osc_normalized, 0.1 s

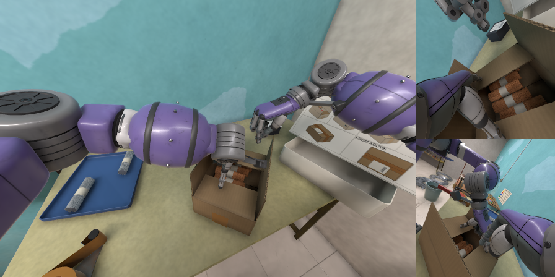R 472 -231 223, 0 22 -97, 8 97 22, 0, tips 9 46 121, 21 47 124, 7 44 68, -10 42 60. L 474 -118 106, 3 15 -99, -94 35 2, 85, tips 21 19 121, 24 -128 112, 6 -34 78, -9 -31 73. Base. Camera 166 -16 481, 78 -15 -60, -19 -98 0

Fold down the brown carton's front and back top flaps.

[-0.051, -0.035, 0.002, 0.067, -0.105, 0.140, 1.00, 0.000, 0.000, 0.000, 0.000, 0.000, 0.000, 0.000, 0.000, 0.000, 0.000, 0.000, 0.000, 0.000, 0.000, 0.000, 0.000, 0.000, 0.000, -0.71, 0.000, 0.000, 0.000, 0.000, 0.000, 0.000, 0.000, 0.000, 0.000, 0.000, 0.000, 0.000, 0.000, 0.000, 0.000]
